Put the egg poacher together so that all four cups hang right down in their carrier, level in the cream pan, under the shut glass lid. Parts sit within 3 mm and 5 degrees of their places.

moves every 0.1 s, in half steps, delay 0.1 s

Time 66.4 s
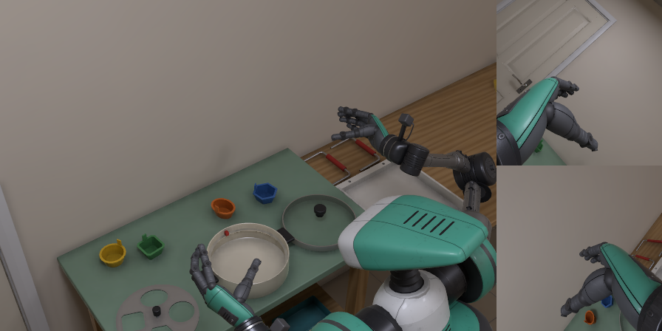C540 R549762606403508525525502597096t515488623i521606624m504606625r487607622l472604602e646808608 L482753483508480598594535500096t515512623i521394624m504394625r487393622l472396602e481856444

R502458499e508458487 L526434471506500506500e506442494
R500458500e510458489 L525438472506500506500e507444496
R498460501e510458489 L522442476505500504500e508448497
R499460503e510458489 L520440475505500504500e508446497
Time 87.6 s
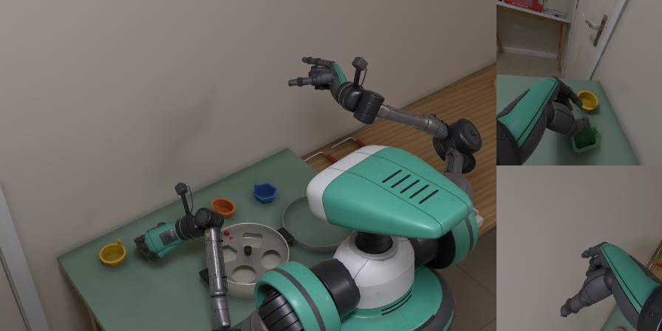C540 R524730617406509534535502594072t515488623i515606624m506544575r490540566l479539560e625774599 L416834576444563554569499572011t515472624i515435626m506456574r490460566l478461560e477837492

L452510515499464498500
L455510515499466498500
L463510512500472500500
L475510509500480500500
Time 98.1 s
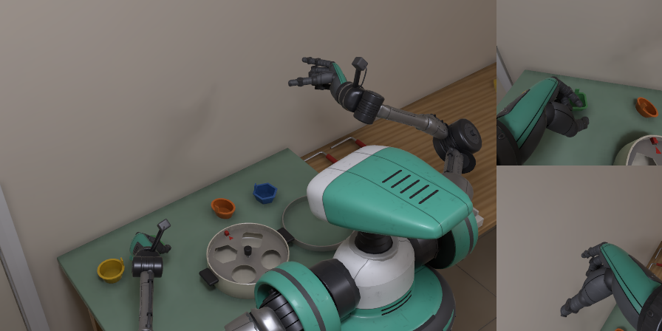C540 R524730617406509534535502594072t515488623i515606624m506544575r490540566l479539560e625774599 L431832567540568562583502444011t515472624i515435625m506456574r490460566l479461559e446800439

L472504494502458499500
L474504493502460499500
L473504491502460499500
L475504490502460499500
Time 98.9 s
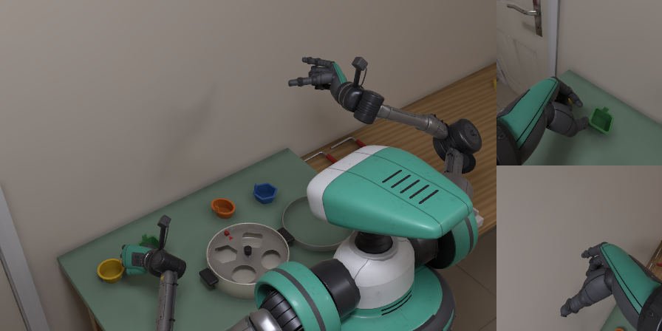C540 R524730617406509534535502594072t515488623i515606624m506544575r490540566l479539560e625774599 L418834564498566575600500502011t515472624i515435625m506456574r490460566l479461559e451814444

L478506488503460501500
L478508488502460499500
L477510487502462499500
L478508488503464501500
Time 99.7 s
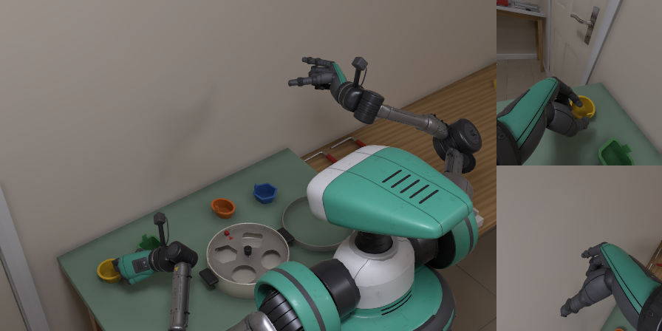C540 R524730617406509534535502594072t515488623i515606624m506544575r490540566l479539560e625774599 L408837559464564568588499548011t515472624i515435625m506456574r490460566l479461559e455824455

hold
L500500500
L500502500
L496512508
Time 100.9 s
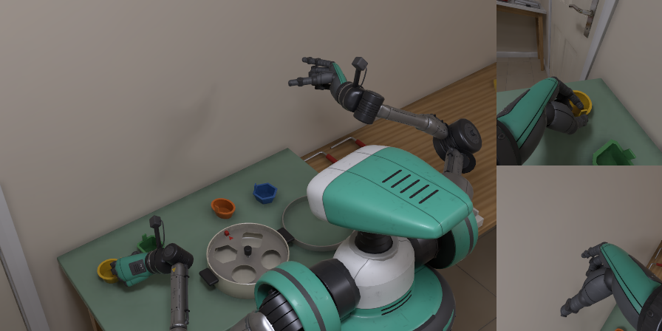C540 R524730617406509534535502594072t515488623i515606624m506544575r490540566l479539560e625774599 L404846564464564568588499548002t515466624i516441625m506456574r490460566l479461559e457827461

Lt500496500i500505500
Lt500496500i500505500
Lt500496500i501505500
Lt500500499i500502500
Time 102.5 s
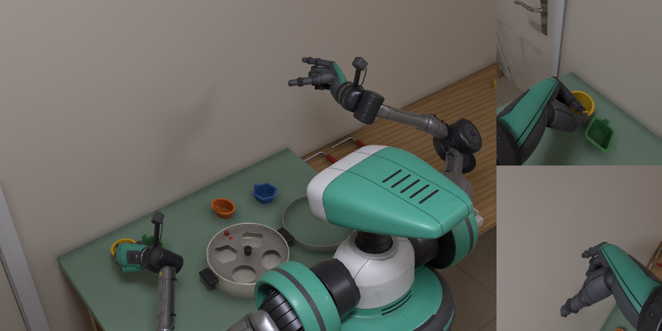C540 R524730617406509534535502594072t515488623i515606624m506544575r490540566l479539560e626774599 L414836570499564577600500502000t515464624i517450625m506456565r491459558l479459552e451817450

L523486506500540500500t502487496i501505497m500499498r499499499l500499499
L525486505500540500500
L525486505500538500500
L524488504500538500500i501505497r500499499
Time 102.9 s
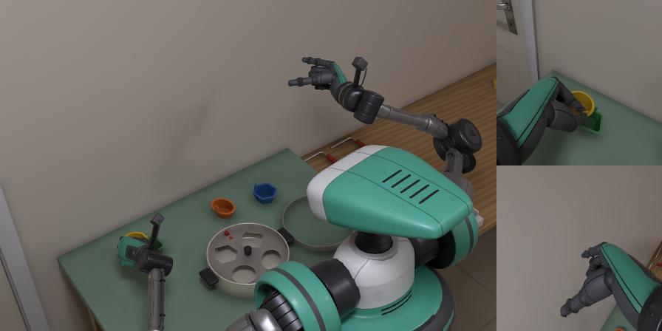C540 R524730617406509534535502594072t515488623i515606624m506544575r490540566l479539560e626774599 L420833571520564574597500474000t515464624i517450625m506455563r490458557l478458551e449810445

L525490502500538500500
L527488501500538500500
L527488501500538500500
L526490500500538500500
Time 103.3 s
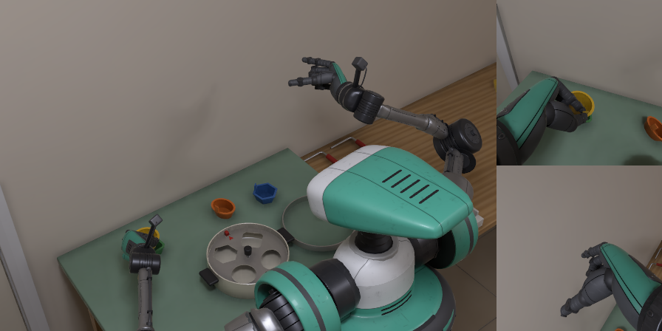C540 R524730617406509534535502594072t515488623i515606624m506544575r490540566l479539560e625774599 L426831572538564567586501450000t515464624i517450625m506455563r490458556l478458551e446803443

L527490501502540499500
L529490500500540500500e494496513
L531490499500540500500
L532490498500540500500
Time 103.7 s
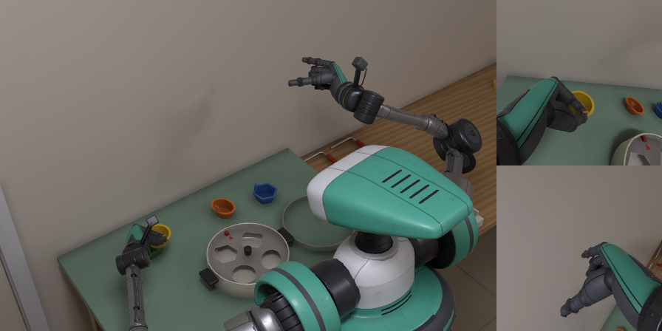C540 R524730617406509534535502594072t515488623i515606624m506544575r490540566l479539560e625774599 L432829571555564554569501428000t515464624i517450625m506455563r490458556l478458551e445801445

L532490498500540500500
L532492498500538500500
L533492495500538500500
L534492494500540500500
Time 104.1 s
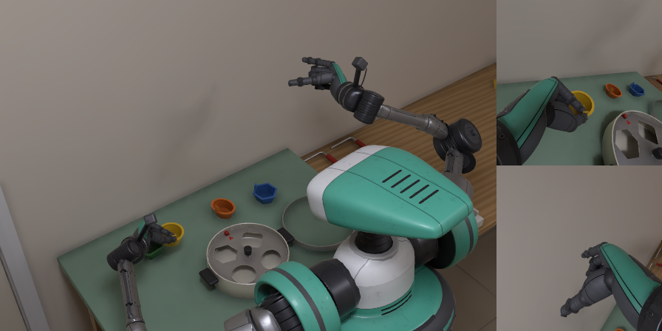C540 R524730617406509534535502594072t515488623i515606624m506544575r490540566l479539560e625774599 L439827570567564537547501412000t515464624i517450625m506455563r490458556l478458551e444804450

L534492494500540500500
L534494494500538500500t503487495i501505497r500499500
L533494492500538500500
L535494491500538500500
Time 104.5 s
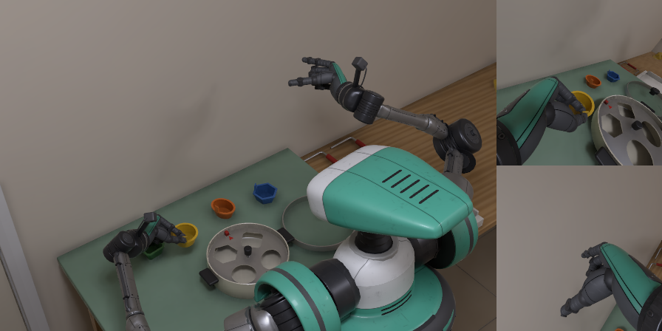C540 R524730617406509534535502594072t515488623i515606624m506544575r490540566l479539560e625774599 L446826568575564517521501402000t515463624i517450625m506455563r490457556l478458551e444807457

L536496489500538500500
L536496489500538500500
L537496488500540500500
L537496488500540500500
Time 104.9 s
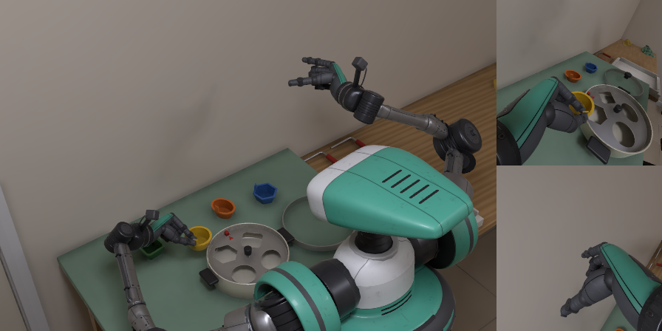C540 R524730617406509534535502594072t515488623i515606624m506544575r490540566l479539560e625774599 L454825565576565496494502400000t516464624i517450625m506455563r490457556l478458551e445809465

L539496486498538501500e501494538
L539498486498538501500e501494535
L540498484500538500500
L540500481499538498500
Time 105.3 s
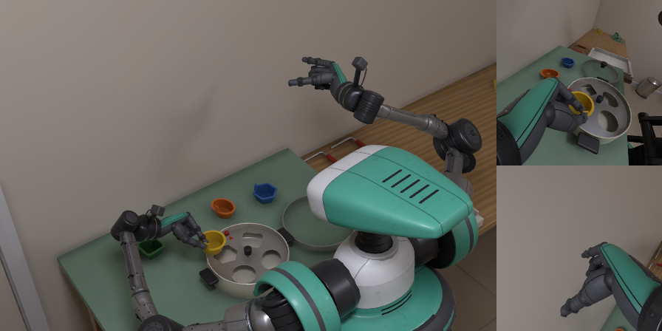C540 R524730617406509534535502594072t515488623i515606624m506544575r490540566l479539560e625774599 L462825562572565475466501406000t516464624i517450625m506455563r490457556l478458551e445808473

L542500480500538500500
L542502480500538500500
L544504476500538500500
L543506474500538500500
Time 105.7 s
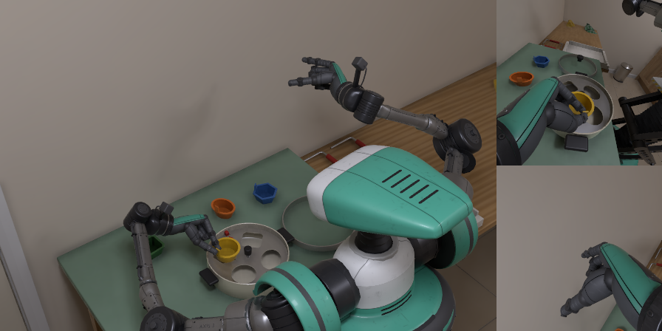C540 R524730617406509534535502594072t515488623i515606624m506544575r490540566l479539560e625774599 L470826557562565457442501418000t516463624i517450625m506455563r490457556l478458551e446809479

L543508474500538500500
L540512476498534501500
L530518480498526501500
L521520484500516500500
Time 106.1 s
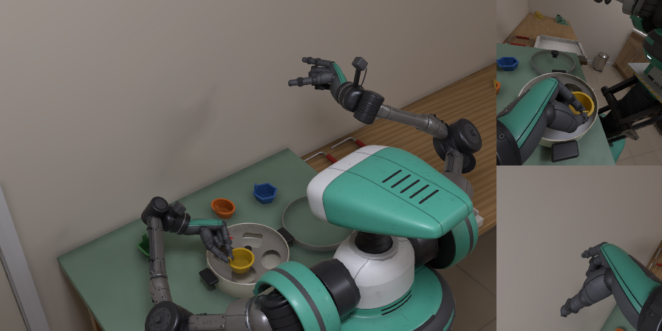C540 R524730617406509534535502594072t515488623i515606624m506544575r490540566l479539560e625774599 L478828551549565442423500436000t516463624i517450625m506455563r490457556l478458551e449811484

L512514492
L503504498500502500500
hold
hold
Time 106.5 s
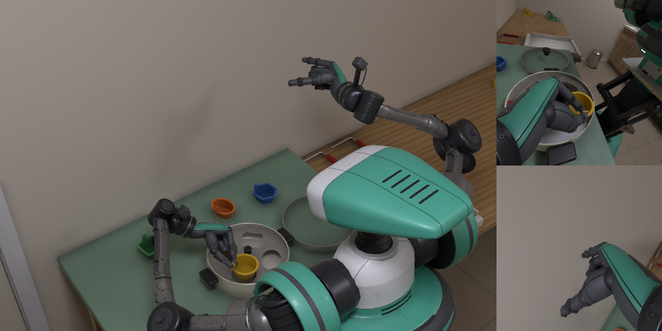C540 R524730617406509534535502594072t515488623i515606624m506544575r490540566l479539560e625774599 L480830550546565440420500440000t516463624i517450625m506455563r490457556l478458551e449812484

L498506501501500497500
L497512502499500496500
L495520503500500493500
L493524504501500494500
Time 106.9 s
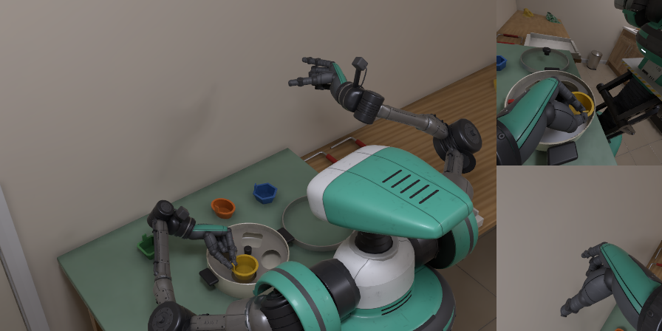C540 R524730617406509534535502594072t515488623i515606624m506544575r490540566l479539560e625774599 L479832550547564440420502440000t516463624i517450625m506455563r490457556l478458551e450812485

L495528503
L498528501
L500526500
L502522499
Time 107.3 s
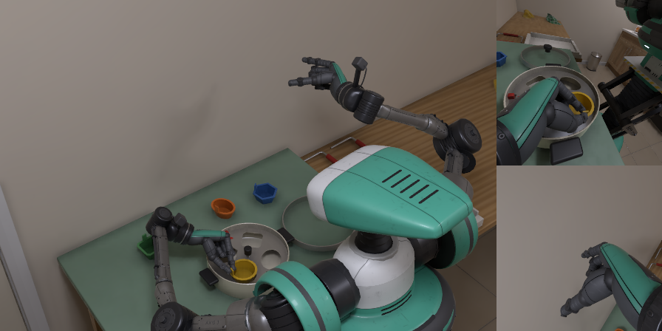C540 R524730617406509534535502594072t515488623i515606624m506544575r490540566l479539560e625774599 L479838551549563440420504440000t516463624i517450625m506455563r490457556l478458551e451814486

L502516499
L500512500t502490497i501504498
Lt501497499i500501500
Lt500501500i500499500
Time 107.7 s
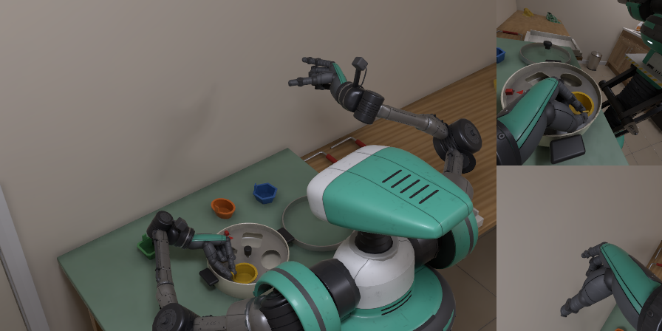C540 R524730617406509534535502594072t515488623i515606624m506544575r490540566l479539560e625774599 L479841551549563440420504440000t516464624i517450625m506455563r490457556l478458551e452815486

Lt500501500i500499500
Lt500502500i500498501
Lt500502500i499497501
Lt500505499i498492501m500501502r500501501l500501501
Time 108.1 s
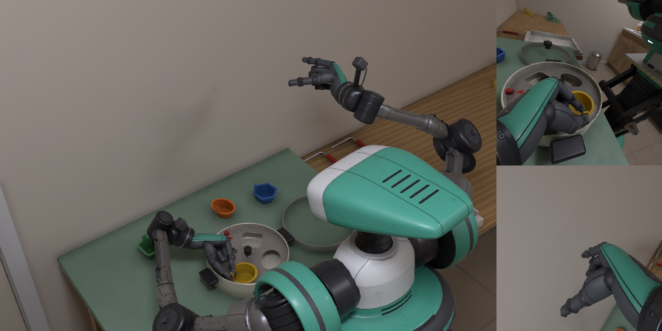C540 R524730617406509534535502594072t515488623i515606624m506544575r490540566l479539560e625774599 L479841551549564440420504440000t516466624i517449626m506455562r490457556l478458551e452815486

Lt500506500i498486500m500501506r500500503l500500503
Lt500503500i499488500r500501504l500501503
Lt499500501i499495499l501502506
Li500500499m500500502r500503504
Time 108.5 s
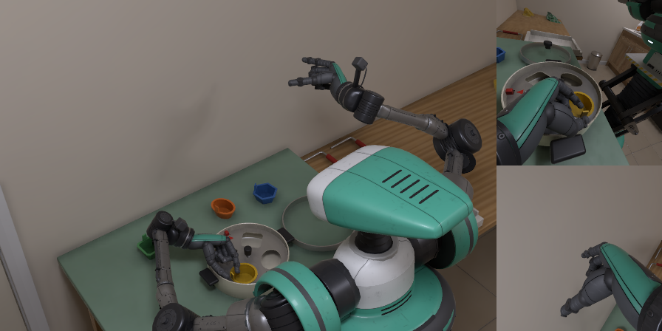C540 R524730617406509534535502594072t515488623i515606624m506544575r490540566l479539560e625774599 L479841551549564440420504440009t515471624i515437626m506456568r490458560l478460555e452815486

L503500501t499499500m500500502r500502504l500500503e497494502
L504500502m500500502r500502503l500500502
Lt500499500m500500502r500500502
Lt500498500m500500502r500500502
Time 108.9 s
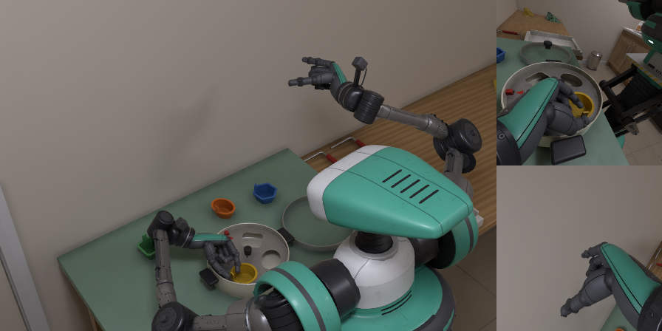C540 R524730617406509534535502594072t515488623i515606624m506544575r490540566l479539560e625774599 L479841551548564440420504440008t515470624i515438625m507456570r490461564l478461559e452815486

Lm500500502
Lm500500502r500499501
R499502498t500503501i500498501 L498496501
R489512490498502494500t500508502i500492502 L489484505500494500500m500500502
R476526485494504487500t500511501i500488501 L476474511500486500500
R460550483492506481500t500512500i500489500 L459472517501476502500
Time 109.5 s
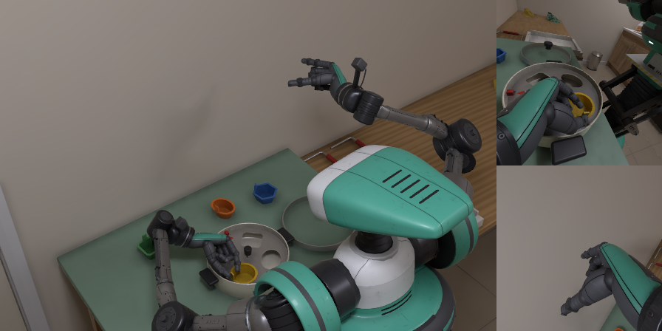C540 R524732616407510535535502594066t515491624i515601625m506544575r490540566l479539560e624774599 L479840552549563441421504439006t515468624i515438625m507456573r490460566l479461559e451814486

R452572486490508478500t500510500i500493499 L448476522502468503500t500503500i499497500
R447584489489508476500t500511500i500492500 L442480524502462503500t500504500
R446588490489508476500t500512500i500488500e444496510 L440484525502460503500i500497500
R447590492489508476500t500511500i500489500e454480506 L440488522502460503500
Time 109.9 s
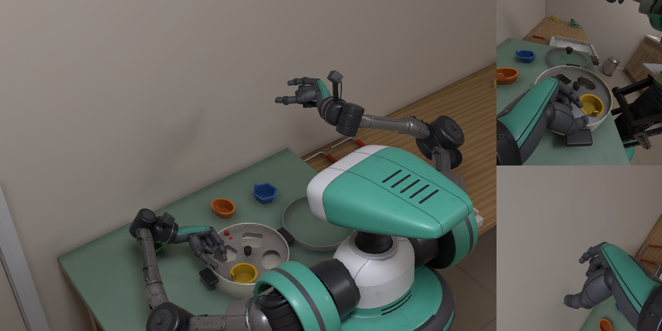C540 R515746613411526538540503592045t515506625i515588626m506544575r490540566l479539560e613774602 L469835556560565453436503423009t515470624i515436625m507456574r490460566l479461559e449811483

R450588492487508477500t500510500i500490500e459468503 L440490522502462503500
R450590492489508479500t500509500i500488500e460460500 L442494521501462504500
R451590494489508479500t500509500i500488500e458458499 L443494523502460506500
R450594497489506479500t500509500i500494500e451458494 L443496523502460506500
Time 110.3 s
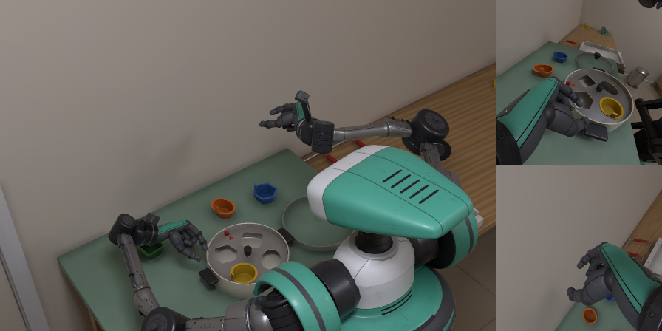C540 R504765612419543540546503589024t515519625i515573626m506543575r490540566l479539560e604769603 L457833562569567471459503409011t515472624i515435625m507456575r490460566l479461559e447809479

R450592497490506481500t500504500i500496500e441474493 L443496523501460504500
R453592497491508482500e438484493 L443498523501460504500
R453596497491508482500t500504499i500493499m500500499r500500499l500500499e432496492 L445500522501460504500
R453592497492506484500t500502500i499500500r500499500l500500499e434508491 L445498522499460506500
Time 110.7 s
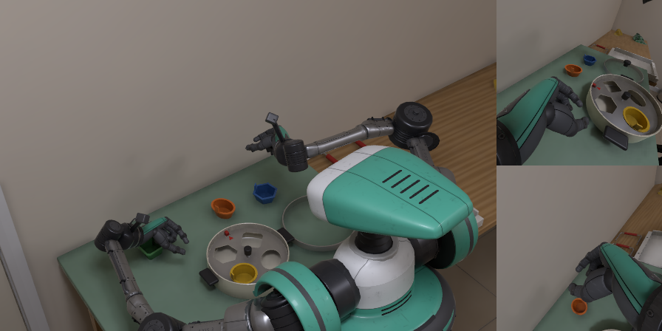C540 R494785612428556541551503586014t515526625i516566626m506543575r490540566l479539560e592763601 L445832567572569492487502401011t515472624i515435625m507456575r490460566l479461559e445808474

R453596497490506485500r500499500l500499500 L447502521498460504500
R454592499490506485500r500500501l500500501 L444498525499460506500
R455596501490508485500i500501500m500500501r500501500 L446504523499460506500
R455594501491506487500 L446502523499460506500
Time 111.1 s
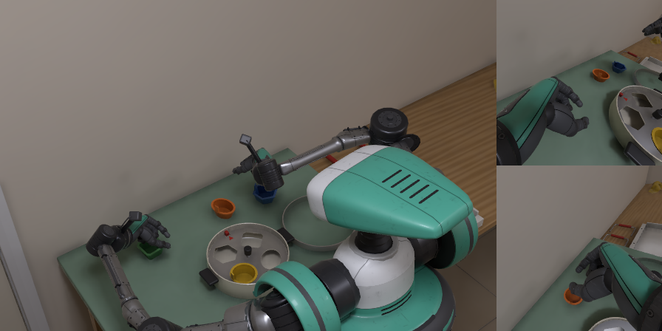C540 R485805612437566541556502583011t515528625i515565626m506544574r490540566l479539560e578767599 L433832573569571512516501401011t515472624i515435625m507456575r490460566l479461559e444807471

R455594501492506488500 L448502522498460504500
R458592501495506489500 L448504522498460504500
R462586501493506490500 L449504524498462504500e496488493
R471568503496504493500 L452506525498462504500
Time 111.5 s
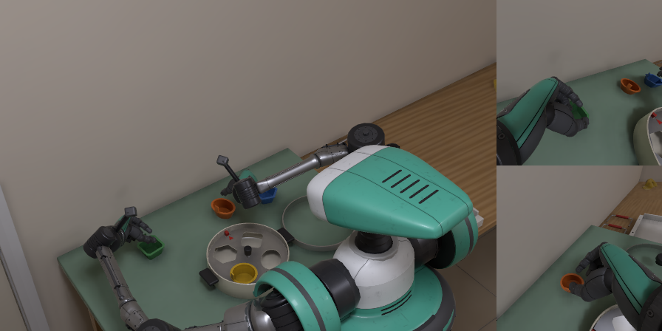C540 R476825612446574540560500580011t515528625i515565626m506544575r490540566l479539560e565776594 L422833578562573529543500410011t515472624i515435625m507456575r490460566l479461559e444806469

R481548503497502495500 L455508522496464505500
R491524501 L465510520498470504500
L478512514499480503500
L491508508499490503500
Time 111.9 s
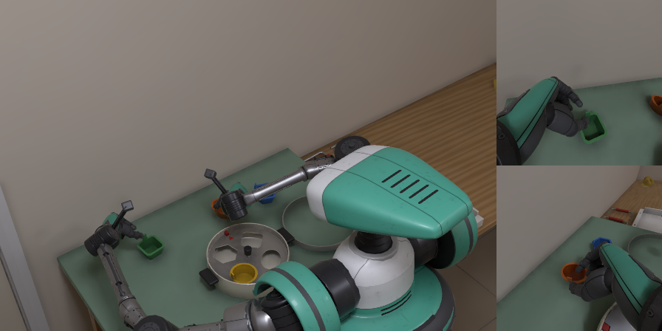C540 R471836613450577540562500579011t515528625i515565626m506544575r490540566l479539560e559781590 L412835583551575542563500423011t515472624i515435625m507456575r490460566l479461559e443805470

hold
L500500500500498500500
hold
hold
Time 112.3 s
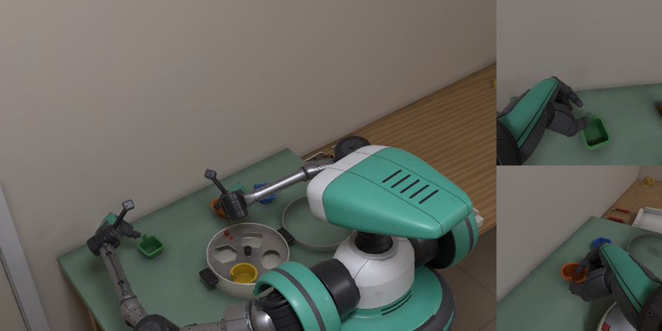C540 R471836613449577539561500579011t515528625i515565626m506544575r490540566l479539560e559781590 L410836584548576544567500426011t515472624i515435625m507456575r490460566l479461559e443805470

R498512508500502500500
R495526518
R493536522500502500500
R490536521500502500500t500504500i500496500
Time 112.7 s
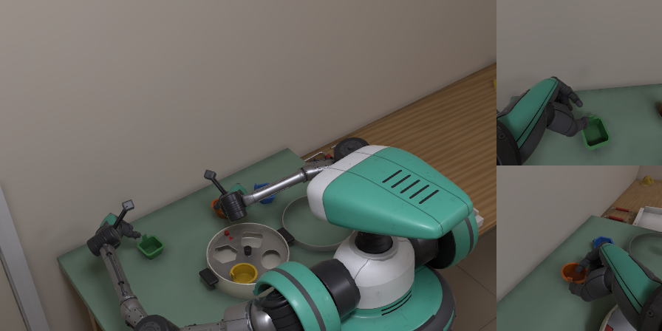C540 R471840615450577540562500578011t515528625i515565626m506544575r490540566l479539560e558784589 L410836584548576544567500426011t515472624i515435625m507456575r490460566l479461559e443805470

R489532517t500506500i501494500
R491524508t500506500i501494500
R495512503t500506500i501494500
Rt499506500i500494500
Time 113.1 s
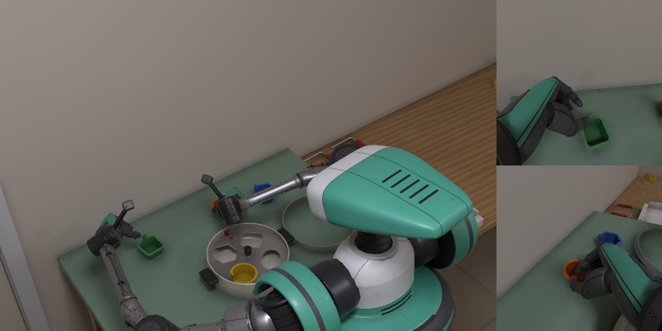C540 R469846618450577540563500578004t515533625i516560626m506544575r490540566l479539560e556786588 L410836584548576544567500426011t515472624i515435625m507456575r490460566l479461559e443805470

Rt499506500i500494500
Rt500506499i501494499
Rt501503499m500500499l500500499
Rt501507497i501492497m500500498r500500498l500500498
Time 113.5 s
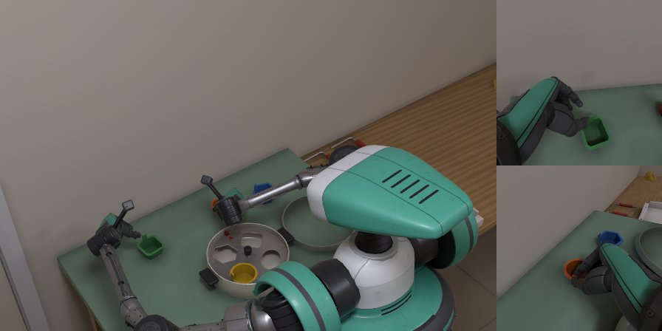C540 R468846618450577540563500578000t515539625i516555626m506544575r490540566l479539560e556787587 L410836584548576544567500426011t515472624i515435625m507456575r490460566l479461559e443805470

Rt501511495i501488495m500500497r500500497l501500497
Rt501512495i502488495m500500497r500500497
R502496499i502489496m500500497r500500497l501501497
R503476498501496502500m500500497r500500497
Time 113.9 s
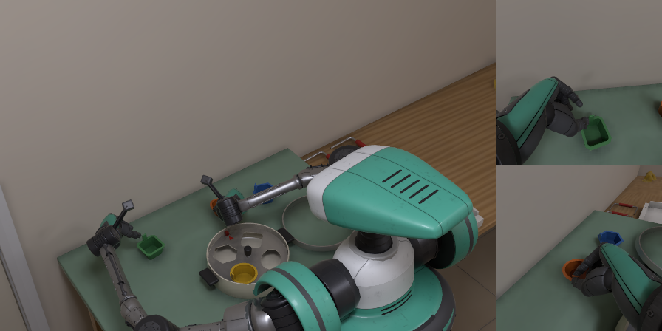C540 R468846618450577540563500578000t515539624i516553625m506544572r490540563l479539557e556787587 L410836584549576544567500426011t515472624i515435625m507456575r490460566l479461559e443805470

R507454496501488502500m500500497r500500497l500500498
R512442492500476500500t502511497m500500497r500500497l500500498
R516442487500468500500
R518446483500462500500m500500497r500501497l500501498
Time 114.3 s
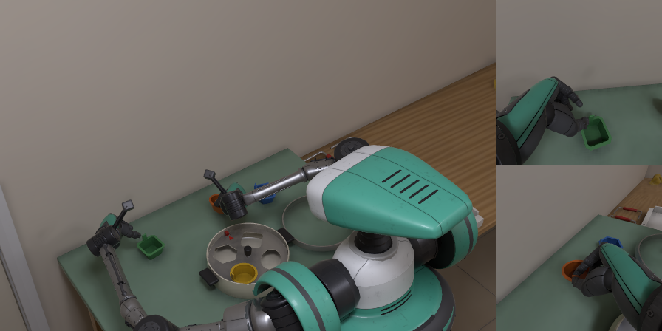C540 R470837616446577534553500585000t515540624i516554626m506544567r490540559l479540554e564780593 L410836584549575544567500426011t515472624i515435625m507456575r490460566l479461559e443805470

R520452482500460500500
R521458481500460500500i502488495m500500497l500501498
R521464481501462502500m500501498r500501499
R520468480501462502500
